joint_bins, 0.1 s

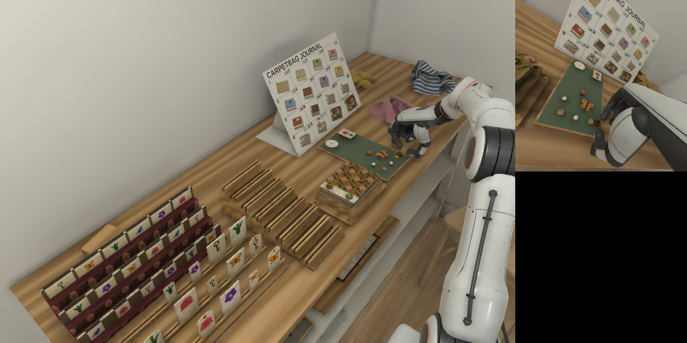R joints 67 32 77 20 59 -83, 434 -594 833, 0 0 -100, 95 -31 0, 9, tips 24 45 154, 25 89 157, 9 62 105, -14 57 94, -30 56 84. Torso joints 326. Base. Camera 92 474 1634, 52 -56 -65, -75 -66 -3

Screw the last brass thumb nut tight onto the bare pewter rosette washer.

127 129 128 129 127 128 18 128 128 128 128 128 128 128 128 128 128 128 128 128 128 128 128 128 128 128
